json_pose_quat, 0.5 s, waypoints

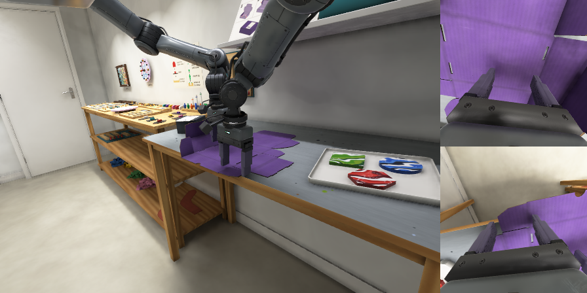R 303 -164 822, 0 9 -100, 0 100 9, 76. L 415 20 840, -1 0 -100, 0 100 0, 76. Base. Camera -108 -613 1083, 60 74 -31, 76 -65 -9
{"right": {"position": [0.303, -0.164, 0.822], "rotation": [0.001, -0.001, 0.999, 0.044], "gripper": 0.076}, "left": {"position": [0.415, 0.020, 0.840], "rotation": [0.004, 0.000, -1.000, -0.002], "gripper": 0.076}, "base": [0.000, 0.000, 0.000]}

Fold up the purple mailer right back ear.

{"right": {"position": [0.303, -0.163, 0.822]}, "left": {"position": [0.415, 0.020, 0.805], "rotation": [0.002, 0.000, -1.000, 0.001]}}
